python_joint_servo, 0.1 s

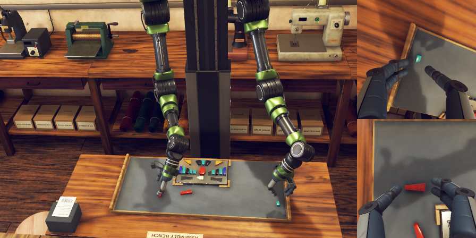R joints -15 11 72 -34 -55 -163, 571 -198 925, -6 -43 -90, -100 -2 7, 60, tips 0 -39 145, 12 38 147, -12 38 146. L joints 20 31 52 40 -88 80, 623 343 957, 0 0 -100, 23 -97 1, 34, tips 0 26 145, 12 -25 146, -12 -25 147. Torso joints 827. Base. Camera 1913 122 2356, -78 -12 -61, -10 99 -7
right.servo_j([-0.265, 0.196, 1.261, -0.598, -0.956, -2.852])
right.gripper.move(0.060)
right.move_thumb(0.000, -0.039, 0.145)
right.move_index(0.012, 0.038, 0.147)
right.move_middle(-0.012, 0.038, 0.146)
left.servo_j([0.351, 0.534, 0.900, 0.698, -1.543, 1.388])
left.gripper.move(0.034)
left.move_thumb(0.000, 0.026, 0.145)
left.move_index(0.012, -0.025, 0.146)
left.move_middle(-0.012, -0.025, 0.147)
torso.move(0.827)
base.move(0.000, 0.000, 0.000)

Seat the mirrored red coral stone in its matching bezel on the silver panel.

right.servo_j([-0.252, 0.203, 1.244, -0.593, -0.940, -2.846])
left.servo_j([0.351, 0.533, 0.902, 0.698, -1.544, 1.388])
left.gripper.move(0.033)
left.move_middle(-0.012, -0.025, 0.146)
